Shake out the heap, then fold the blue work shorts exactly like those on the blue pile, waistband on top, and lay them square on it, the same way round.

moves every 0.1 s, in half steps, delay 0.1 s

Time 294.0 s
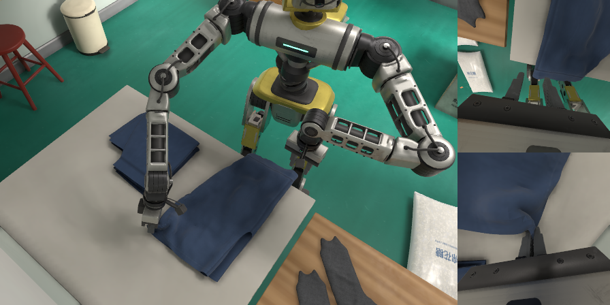C556 R443760352480594472495471405003e457675432 L560727392500600499420500560040e627671366

R500498500500500500524
R498496500
R496492500500500500508
R496488500
R496486500
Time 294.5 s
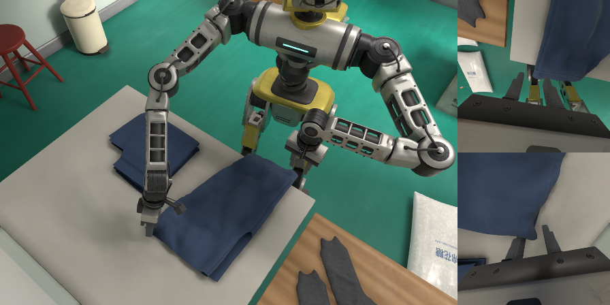C556 R443759352480594472495471405036e456675432 L560727392500600499420500560040e627671366

R498490500
hold
hold
hold
R498486502500502500500 L498498494502506504500
R496470504502504498504 L495494486502514506500
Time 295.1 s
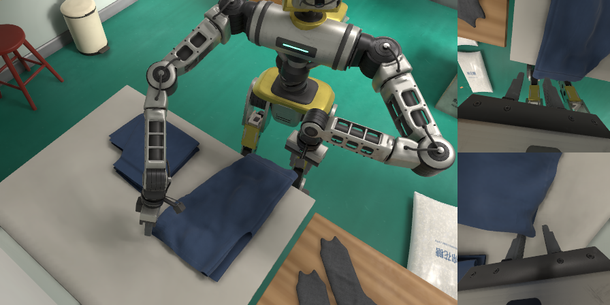C556 R442757352481594472495471405036e456673432 L560727392500600499420500560040e627671366

R494458504504504498500 L493490478503524510500
R498452504502504496500 L492486473503530514500
R500454502497502492500 L496486474495530514500
R502462500493498488503e479476517 L498488476487528513503
R504468500489498487500 L495488478483526515500
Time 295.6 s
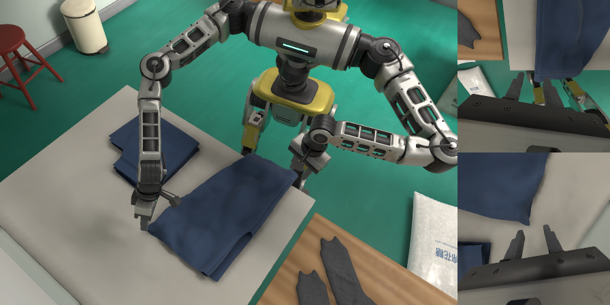C556 R442746353483595473491471405040e451667435 L558724386490599501436493576040e634669368

R508470499487496487500 L495488478481526515500
R510474501487496485500 L497488480479526513500
R510474501487496485500 L497488482479524515500
R512476503487496485500 L497490484481524515500
R514478503487496485503 L497490484481526513503
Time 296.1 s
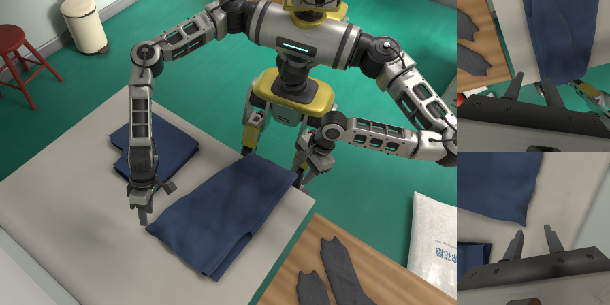C556 R444738353496592462490462408043e445664443 L557720380474596487457501590043e642666371

R514480505487496485500 L495490486481526515500
R516480505487496485500 L497490486481526515500
R518482507487496485500 L499488486481526515500
R520482507487496485500 L497488488481526515500
R520482507485496485500 L497488488481524515500
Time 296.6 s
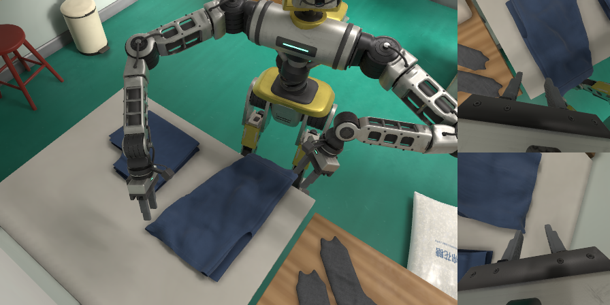C556 R448732355511586450487452413046e440664451 L556717376457588479480514597046e651665377

R519482509487496485504 L497488488481524515503
R519482509487496485500 L497488490479526513500
R521482509487494485505 L497488490479526513500
R523482512487494485500 L499488488481526515500
R523480512487496485504 L499488488481526515503
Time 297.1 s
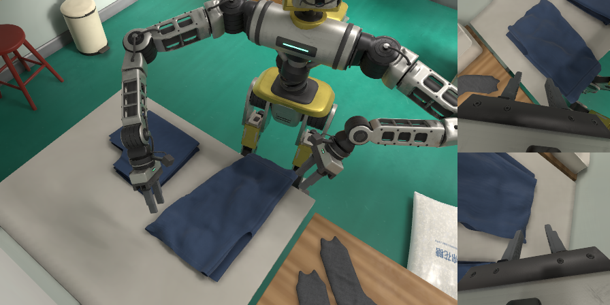C556 R454727357525576440483443420047e437666460 L555714373440576475501531595049e660663384

R525480512487496485500 L499486490481526515500
R525480512487496485500 L499486488481526515500
R525478514487496485500 L499486488481526515500
R527476514487496485503 L499484490481526513500
R527474514485496485500 L501482488481526513500
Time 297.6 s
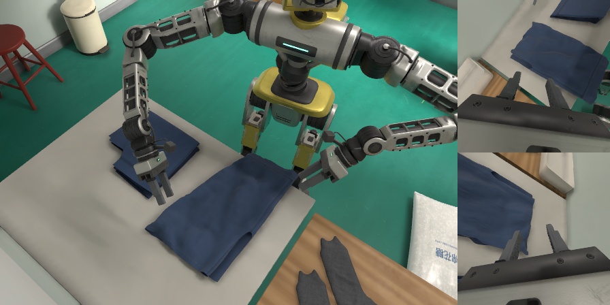C556 R460721361537564433477436427051e435669468 L555710369425562480518550585052e666660391

R527474514487496487500 L501482486481526515503
R525474512489496487500 L501484488481524513500
R523474512489496487500 L501484488483522511500
R525474512487496491503 L501482486481518513500
R529468512480498499500 L501478480475514514500
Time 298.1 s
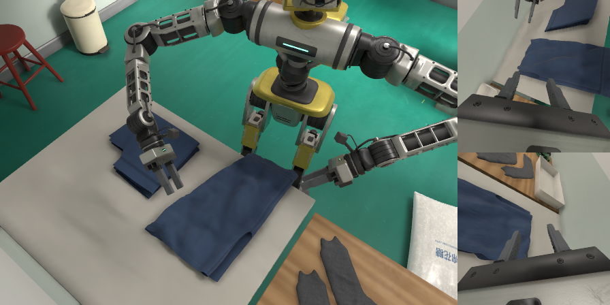C556 R468714364547550427471431434054e435672475 L555705366414550489529566570055e668658394

R537462510474498506500 L504472476471508514504
R548458507469498512500 L506468472469504516500
R548460503473500512504 L506472474473502514500
R534472500481500509500 L505480480481500509500
R524480500490500505500 L503486488488500505500
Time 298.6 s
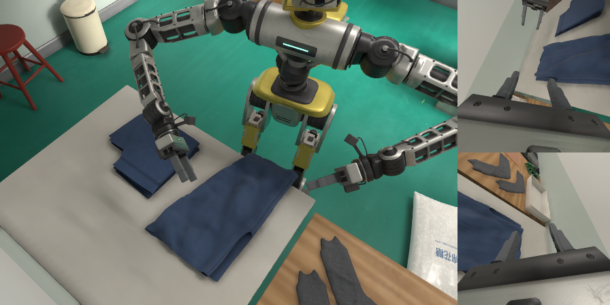C556 R479703366546534418477415452061e434671480 L556698359407534484523584549059e670658396

R522484501492500503500e495472488 L501488490490500503500
R526484500492500503500e491454477 L501488490492500503503
R524486500492500503500e492438471 L503488490492500503500
R522484501492498503500e500436472 L503488490490500505500
R518486501492500505503 L503488490490500505500
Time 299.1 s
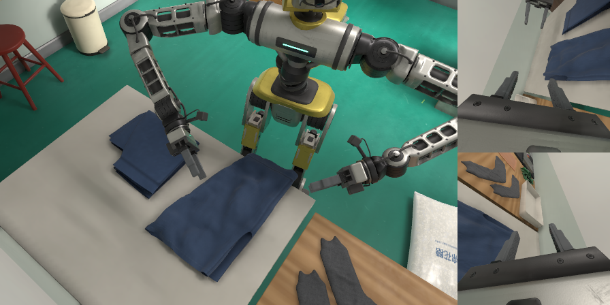C556 R485698366545528415481410460061e433660475 L557695356406529480519590540062e671658397

R518486501492500503500 L503488492492500503500
R518486501492500503500 L503488490492500503500
R520488499494500504500 L501488490492502503500
R522488499494500506500 L501488492494502504500
R522486499492500503500 L503490492494500506500
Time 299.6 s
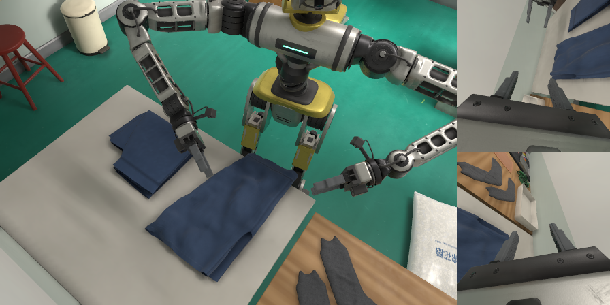C556 R490694367544523413484407468064e433650470 L558691353405523479516593532062e671658398

R520486499492500503500 L505490490492500505500
R520486499492500503500e503492488 L505488490492500505500e502508502
R526480500492500505500 L503484488490500505503
R550466501483500509500 L505474478481498509500
R576450501473500512503 L512460467473498514500
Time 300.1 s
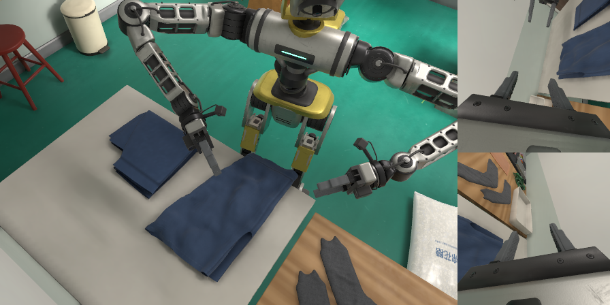C556 R497690366543518411488404475064e435647467 L559688350404518478512596525065e672663399

R572450501475500510500 L514460469475500514500
R552464501481500509500 L510472477479500513500
R528478500e487498455 L505486488487500509500
Re474500462 L502496496e484526523
Re472498466 Le485520521
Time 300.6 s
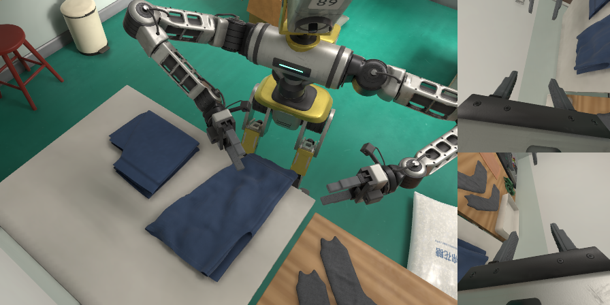C556 R512680366541505409497400493067e442644459 L561680343403508475506600508065e672672400

R498502502500500500500e472496468 L500502500498500506500e485522521
R498500502e474496468 Le485522521
Re474494468 Le485520521
Re474494468 Le485520521
hold
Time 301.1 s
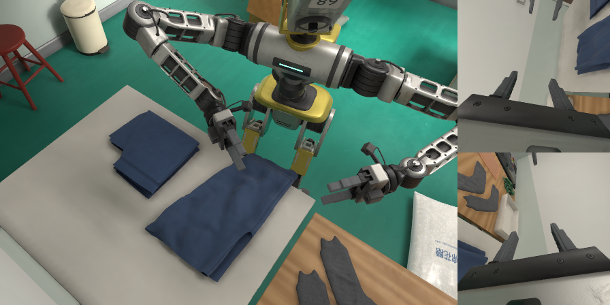C556 R512680366541505409497400493067e442644459 L561680344403507475505600507065e672672400

hold
L500500500500500502500
B494500498
B484500493
B472500487
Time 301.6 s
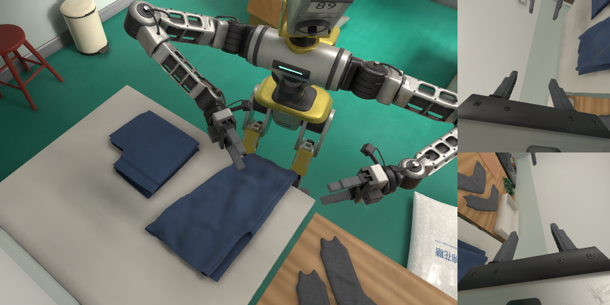C556 R512680367541505409497400493067e442645461 L561680344403505475504600507065e673675401

B460501482
B451501478
B444501475
R500500502 B440501473
B438502472
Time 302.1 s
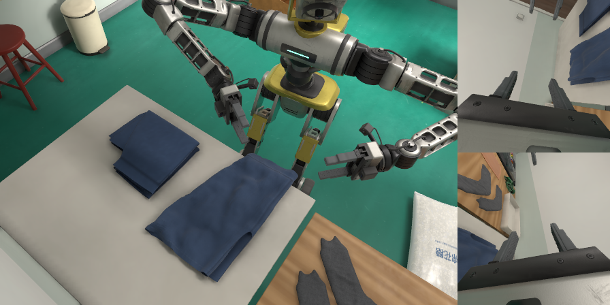C556 R515680392534505406496400494067e452645490 L562680365402505482504600507065e678675413

L500500500 B438502472
B441502473
B446501475
B454501479
B463501484
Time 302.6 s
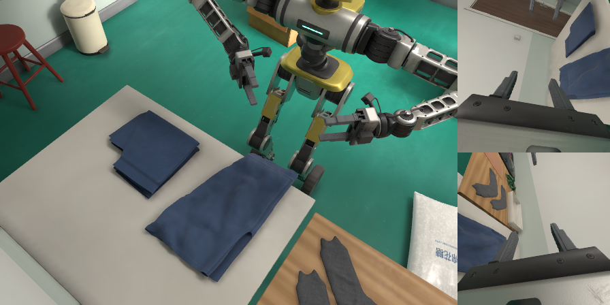C556 R523680427524505403496400494067e471645531 L567680395400505493505600506065e687675430

B474500488
B486500493
L498502498
hold
hold
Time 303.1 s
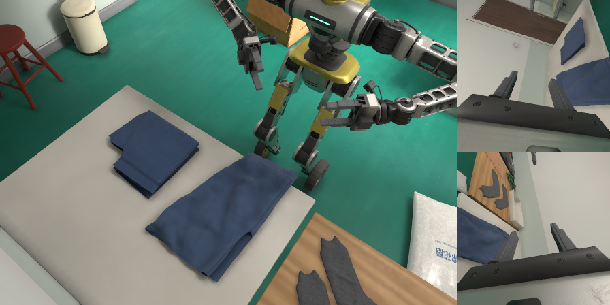C556 R527680439520505402495400494067e479645546 L570680406400505496505600506065e691675437

hold
hold
hold
hold
hold
L502504496500498498500
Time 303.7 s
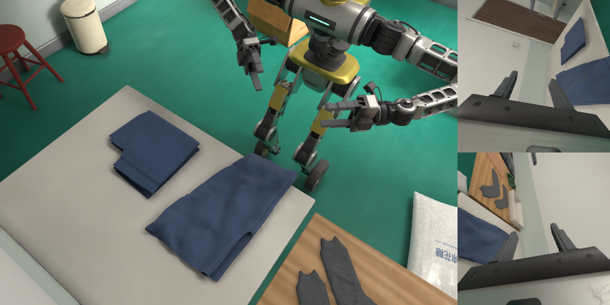C556 R527680439520505402495400494067e479645546 L570680406400505496505600506065e691675437

L503508492502496498500
L505510488502494496500
L507514484502492494500
L509516481502490494500
L512518477502488494500
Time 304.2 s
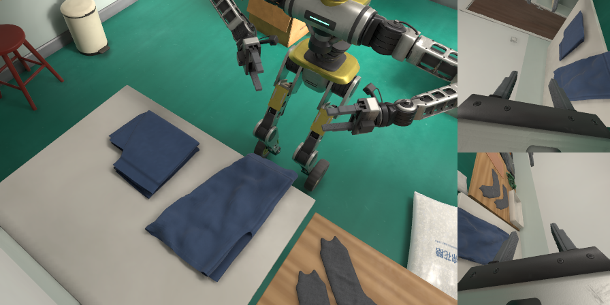C556 R527680439520505402495400494067e479645546 L571683403401509491508599508065e691675437

L514520473502486494500
L516520471502484494500
L520518467500482494500
L522516467500480494500e507490510
L524512465500480496500e507486508
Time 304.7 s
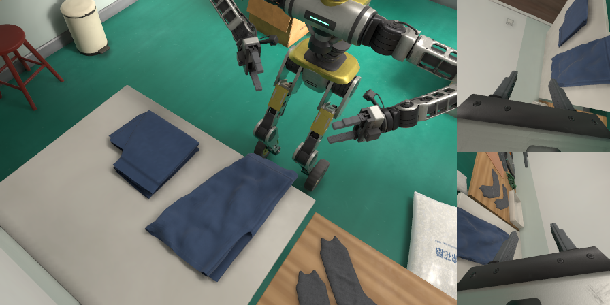C556 R527680439520505402495400494067e479645546 L576688395404515477512599511065e693675439

Re502502502 L524508465498480498500e505488508
L524506465498480500500e505490508
L526496464496480502500e505480508
L524488471494484504500e505476508
Re502504502 L517490479494488504500e504482506
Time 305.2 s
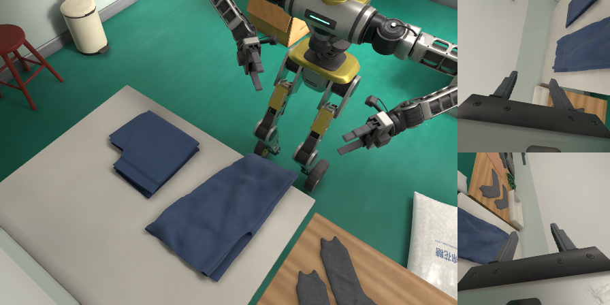C556 R527680439520505402495400494067e479645545 L582689386410514460510599511065e695672442

L511488485494492506500e502480504
Re502504504 L509480491492496505500e500472504
L502474502492500507500e498472502
L493482510493504508500e496478500
L489480515493508508500e494476498
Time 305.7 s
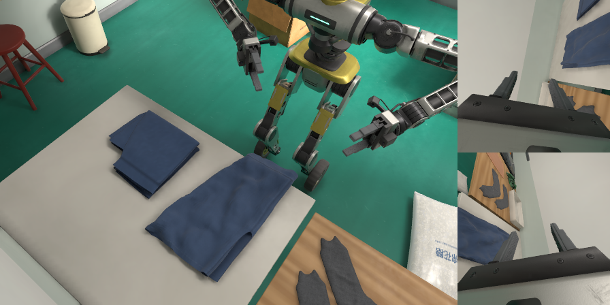C556 R527680439520505402495400494067e478645545 L584684384411506455504600504065e695666443

L484488523496514506500e492480495
L482486529496516506500e492480493
L480494533498518504500e490482493
L478496537498520502500e489484491
L477500539500520500500e489486491
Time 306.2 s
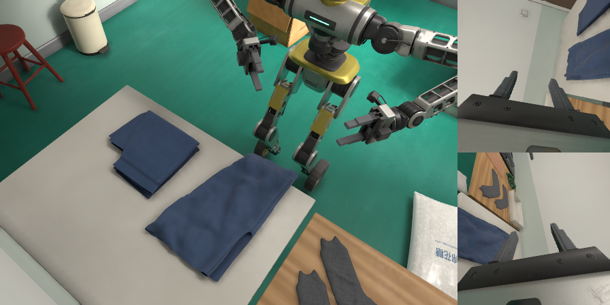C556 R527680439520505402495400494067e479645546 L579681391405500468500600500065e693660441

L479500539500520500500
L481506539502520500500
L484506535502518498500
L488508531502516498500
L490506527502514498500
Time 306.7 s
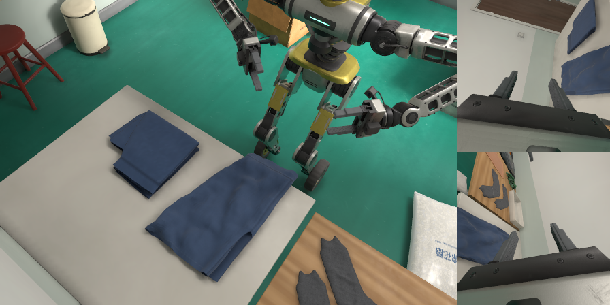C556 R527680439520505402495400494067e479645546 L574682401401501486501600501065e690657439

L493506522502512498500e494496494
L493504516502508498500
L497502508
hold
L500500500
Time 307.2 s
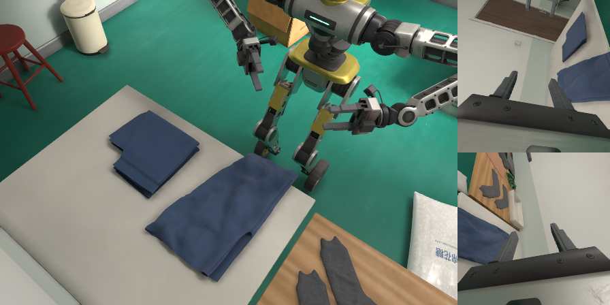C556 R527680439520505402495400494067e479645546 L573683406400502494502600503065e689656438

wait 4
R500504500 L500504500
R500510500e502510500 L500510500e498510500
R500518500e502518502 L500520500e498520500
R500526500e502526502 L500526500e500528500
R500534500e500534500 L500532500e500534500
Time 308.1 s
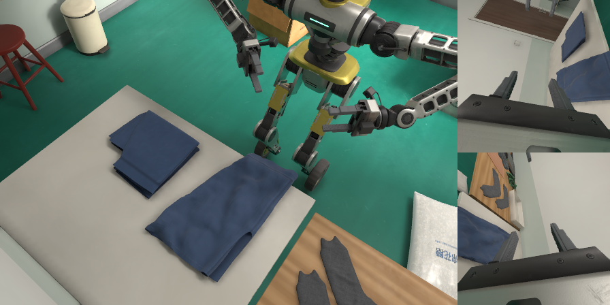C556 R527682439520505402495400494067e479648546 L572686406400502494502600503065e689658438

R500542500e498542498 L500540500e500540498
R500548500e498544496 L500548500e500546496
R500544500e498542498 L500546500e500544498
R500540500e500540500 L500540500e500538500
R500540500e500540500 L500538500500502500500e498538500
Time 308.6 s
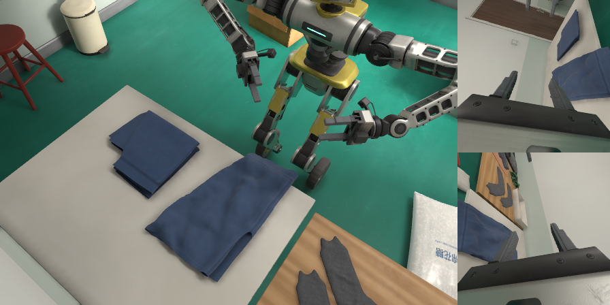C556 R527694439520505402496400494067e478659545 L573697406400502494502600503065e689670437

R500540500e500540500 L500540500e500540500
R500540500e500540500 L500540500500500500500e500540500
R500538500e500538500 L500538500e500538500
R500540500e500540500 L500538500e500540500
R500538500e500540500 L500538500e500540500
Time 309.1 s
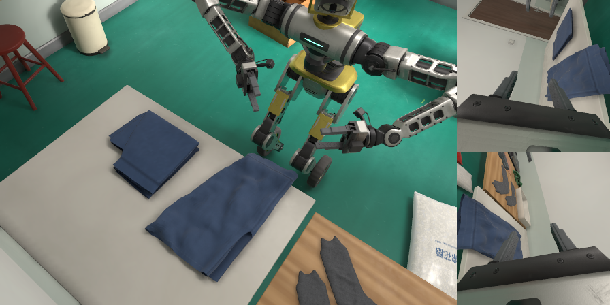C556 R527705439520505402495400494067e478670545 L573708406400502494502600503065e689681437

R500536500e500538500 L500538500e500538500
R500536500e500536500 L500536500e500536500
R500538500e500536500 L500536500e500536500
R500538500e500536500 L500536500e500536500
R500536500e500536500 L500538500e500536500
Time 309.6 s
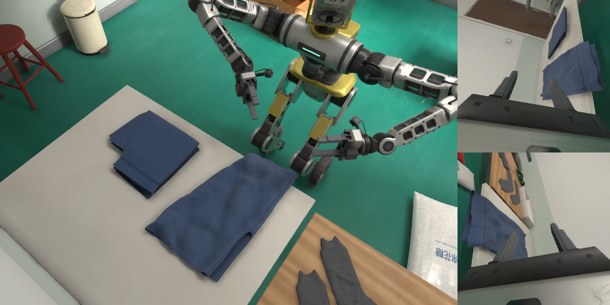C556 R527716439520505402495400494067e478680545 L573719406400502494502600503065e689692437

R500536500e500536500 L500538500e500536500
R500534500e502534502 L500534500e500534500
R500538500e500538500 L500536500e500538500
R500538500e500538500 L500538500e500538500
R500536500e500538500 L500538500e500536500
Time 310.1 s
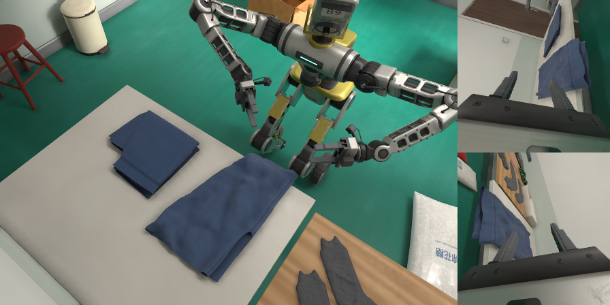C556 R527726439520505402495400494067e478691545 L573729406400502494502600503065e689702437

R500534500e500536500 L500534500e500534500
R500534500e500534500 L500534500e500534500
R500536500e500536500 L500536500e500536500
R500538500e500538500 L500538500e500538500
R500538500e500538500 L500538500e500538500
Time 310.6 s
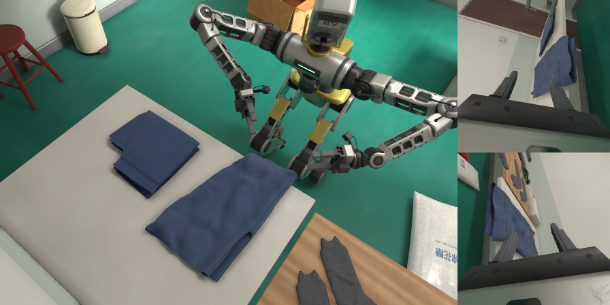C556 R527736439520505402495400494067e478701545 L573739406400502494502600503065e689712437

R500536500e502536500 L500536500e500536500
R500538500e500538500 L500538500e500538500
R500538500e500538500 L500536500e500536500
R500538500e500536500 L500536500e500536500
R500536500e500536500 L500536500e500536500
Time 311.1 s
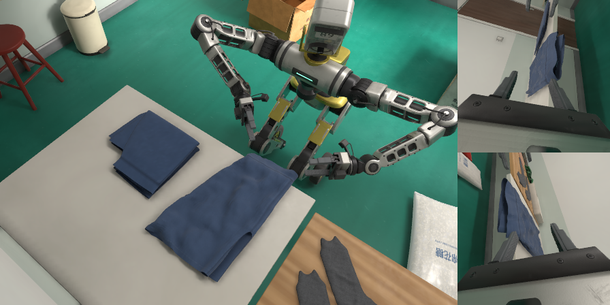C556 R527747439520505402495400494067e478711545 L573750406400502494502600503065e689722437

R500532500e502534502 L500534500e500534500
R500526500e504530504 L500526500e500528504
R500518500e504522504 L500518500e500518502
R500508500 Le498510500
hold
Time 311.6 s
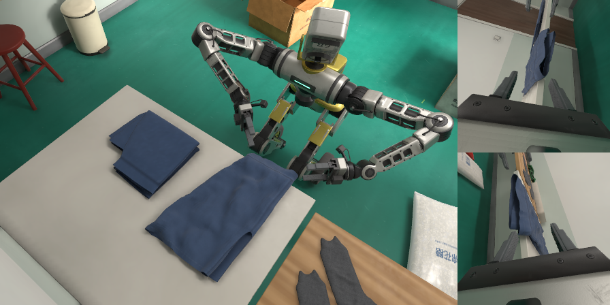C556 R527755439520505402495400494067e479720546 L573758406400502494502600503065e688731438

R500502500 L500502500
hold
hold
hold
R502512498 L496506500
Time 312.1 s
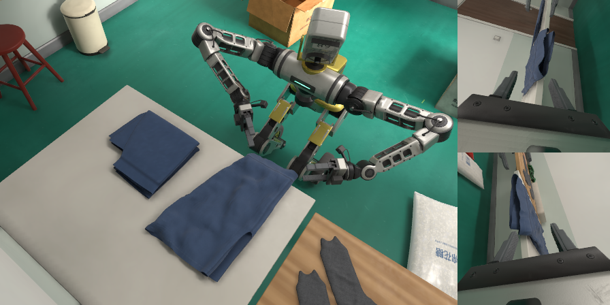C556 R527755439520505402495400494067e479720546 L572758406400502494502600503065e689731438

R502526496500498500505e491528489 L492512499502500498497
R503536490498496502500e489538483 L486516499
R503540486498496502504e491534477 L482516499502500498500
R507530480e496524474 L480514497504500498500
R507518478498498500500e500518472 L476510496
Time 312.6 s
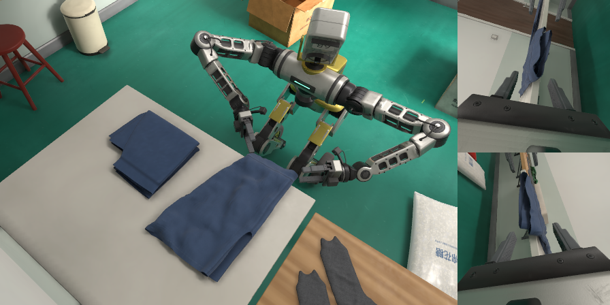C556 R528763436523504403496400495075e477727542 L569761406400504494503600505062e687735435

R506512474 L474508498502500498500
R508506468 L472504498
R510500463 L468500498
R511500459 L468502498
R508502464 L472502498
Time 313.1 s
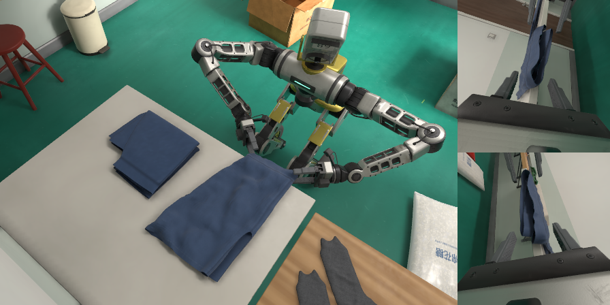C556 R530764427523503403497400496075e478729533 L561762405400505494504600506062e681735429

R506502472 L480500499
R503500486 L490500501
hold
L500500500
hold
hold
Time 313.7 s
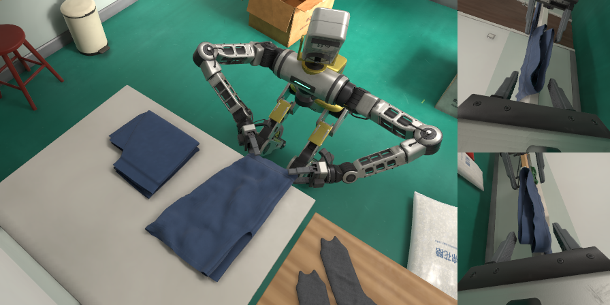C556 R532765423523503403496400496075e480729527 L557763405400505494504600506062e677734426

hold
R498500498
hold
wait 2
R500500502500500500488 L500500500500500500489
R500498502500500500475 L500500500500500500479
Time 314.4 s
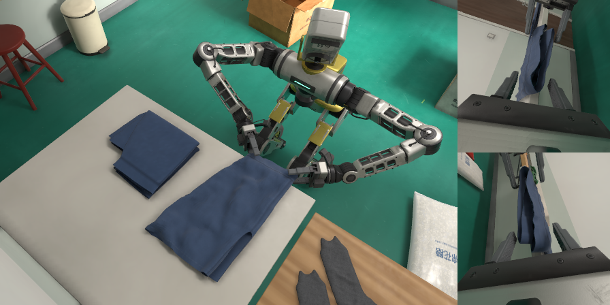C556 R531765422523503403496400496075e480729527 L557763405400505494504600506062e677734426

R500496502
R502494502500500502487 L500498500500500500490
R502494502
R502496500500500500490 L500500500500500500490
R502496500500500498486 L500500500
